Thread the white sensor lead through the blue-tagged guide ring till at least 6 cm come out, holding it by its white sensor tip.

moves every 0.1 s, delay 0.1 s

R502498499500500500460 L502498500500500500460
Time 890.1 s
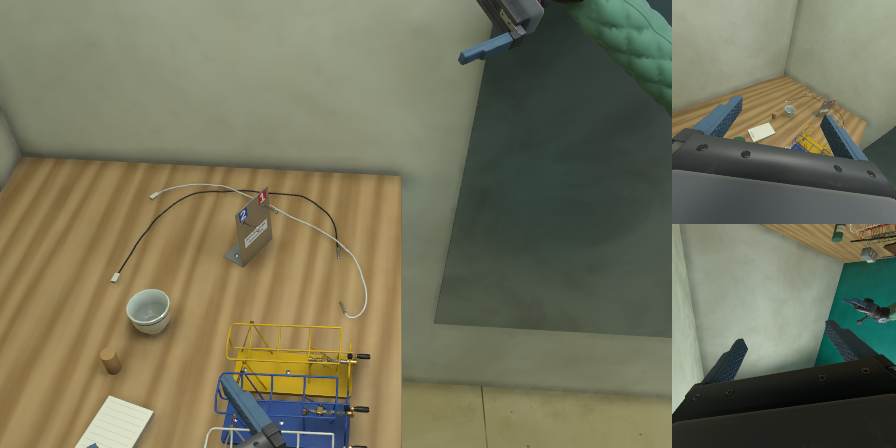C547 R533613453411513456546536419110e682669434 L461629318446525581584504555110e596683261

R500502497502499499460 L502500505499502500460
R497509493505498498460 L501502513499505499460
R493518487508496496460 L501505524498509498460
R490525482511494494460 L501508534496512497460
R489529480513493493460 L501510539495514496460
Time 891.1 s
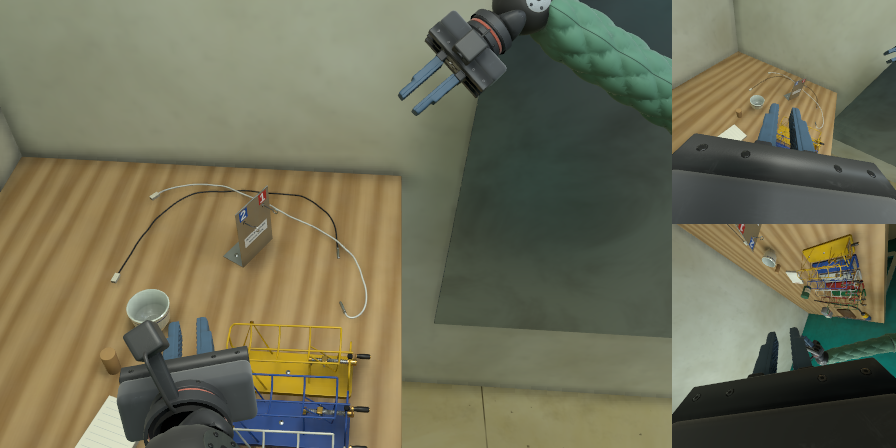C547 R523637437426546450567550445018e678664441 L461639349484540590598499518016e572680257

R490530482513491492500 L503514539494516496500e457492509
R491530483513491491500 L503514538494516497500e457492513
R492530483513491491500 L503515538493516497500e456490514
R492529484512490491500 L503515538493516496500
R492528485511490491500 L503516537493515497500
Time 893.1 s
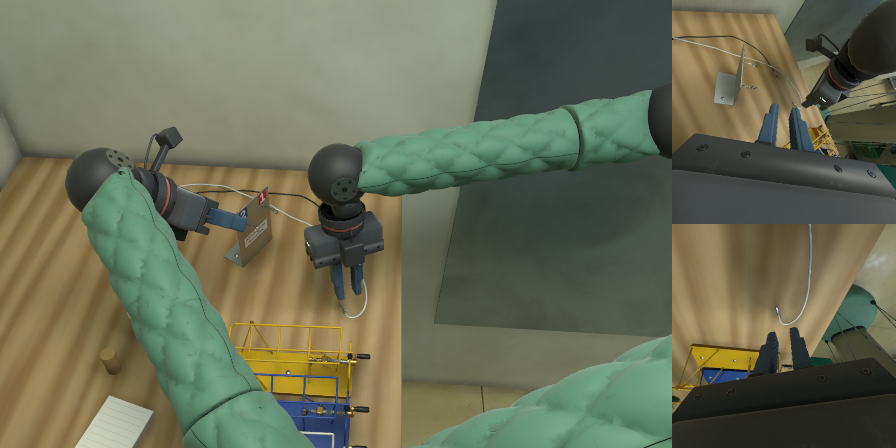C547 R504710411508598480594500535018e625642437 L463674419566567533567467434016e500650297

R499513497501500501500
L501499500
hold
R501498500500500500500
hold
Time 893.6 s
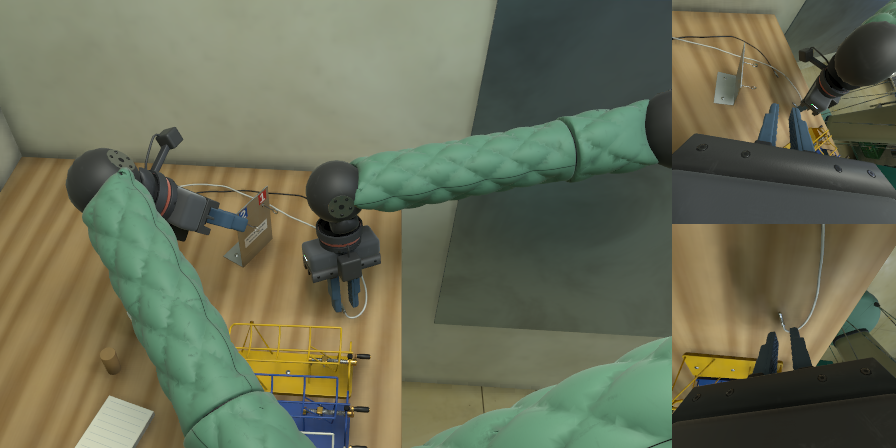C547 R503714410507598480594500535018e625643435 L463675419566567533567467434016e500650297

hold
hold
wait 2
R503497499 L503497500
hold
L502497499
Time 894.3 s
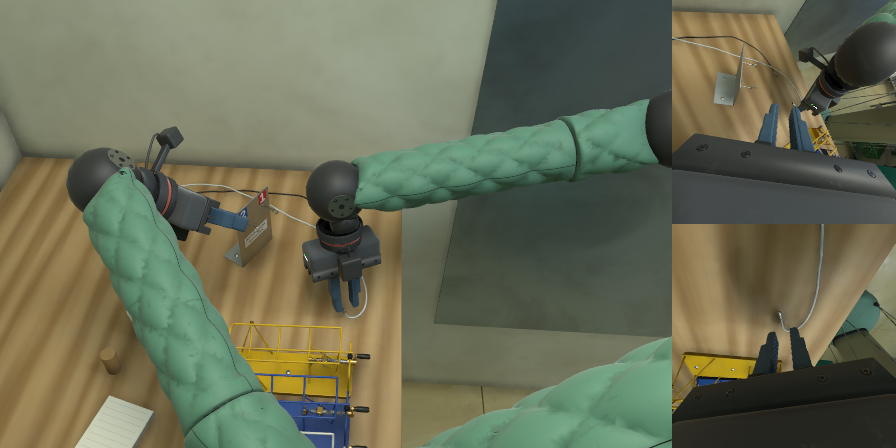C547 R503714410507598480594500535018e625643435 L464674419566567534567467434016e500650297

hold
hold
R502502500
R502506500
R501508500500501500500
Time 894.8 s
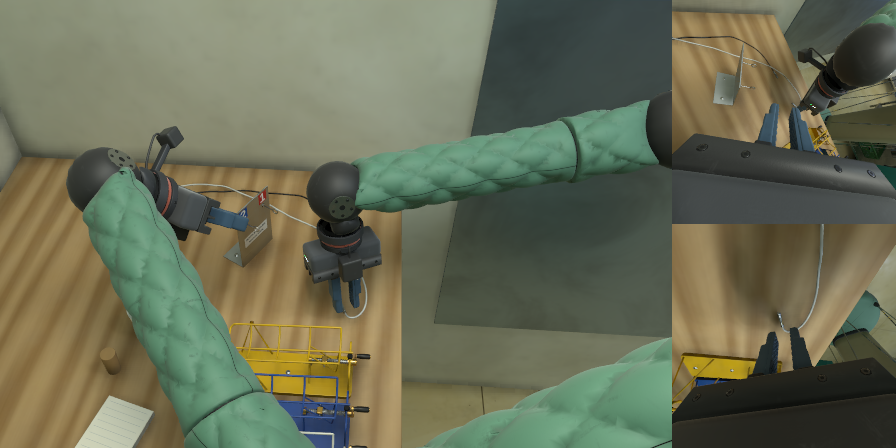C547 R504716410507598480594500535018e625643435 L464674419566567534567467434016e500650296

R501508500
R501507500500501500500
R501506500
R501503500
hold
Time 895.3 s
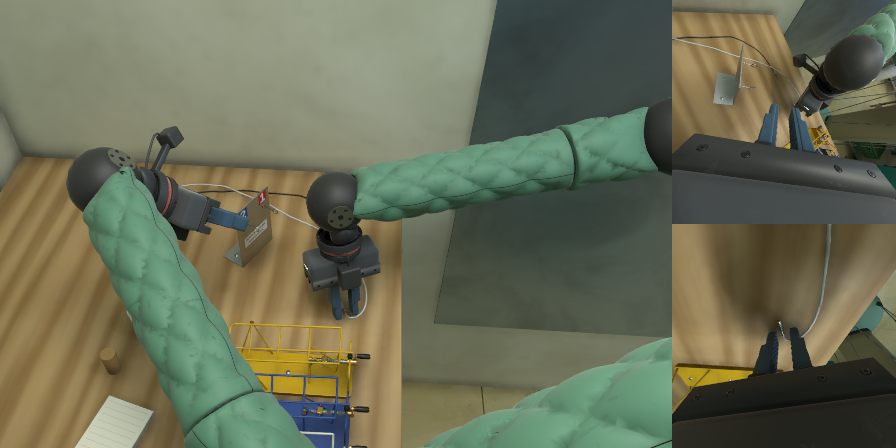C547 R503719410507598480594500533018e624644433 L464674419566567534567467434016e500650296

hold
R502500500500500500482
hold
hold
hold
hold
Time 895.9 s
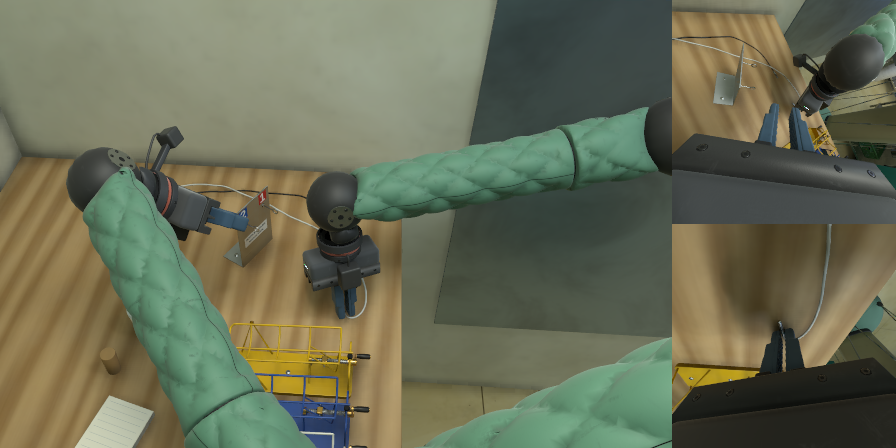C547 R503719410507598480594500533004e624644433 L464674419566567534567467434016e500650297

hold
R501495501501498500500e491493500
R500485502502495501500e490489504
R498474505502491502500
R497471506503487502500
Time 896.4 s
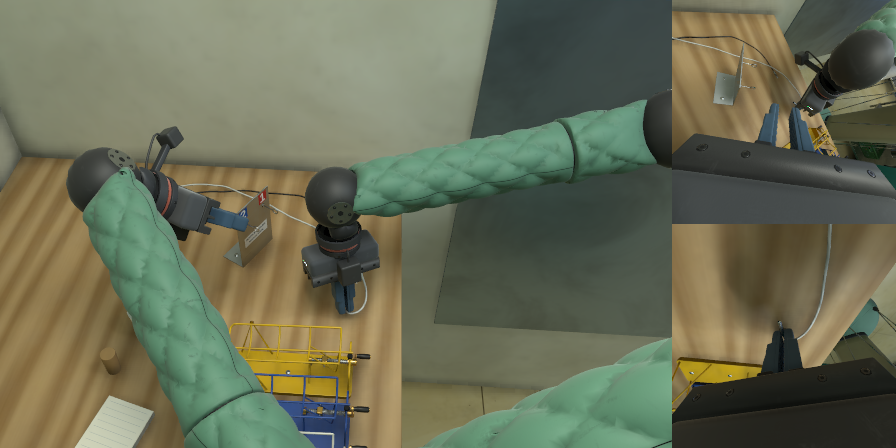C547 R503714412507598483591500541004e624641436 L464674419566567534567467434016e500650297

R496473507504484502500
R495478507504482502500
R495485508504482502500
R495488507504483502500
R496490508504483503500
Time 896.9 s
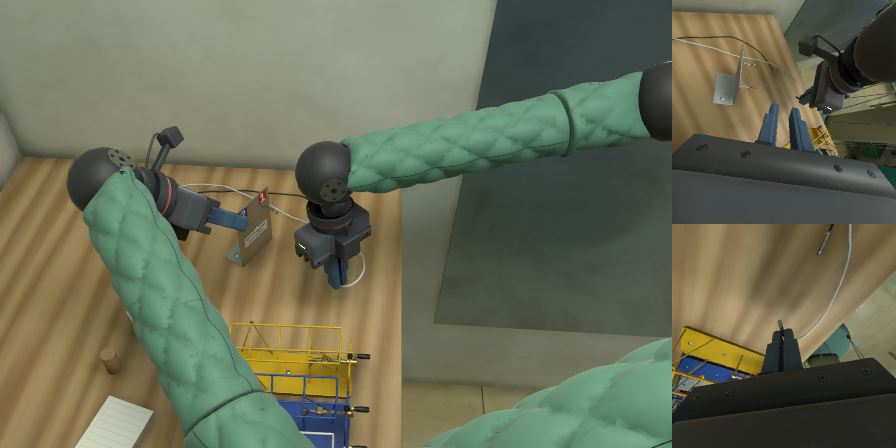C547 R500705415507599492576500566004e621635440 L464674419566567534567467434016e500650296

R496492507504482503500e488485503
R496492508504482503500
R495492507504482502500
R495494507505482502500
R495494507505483503500
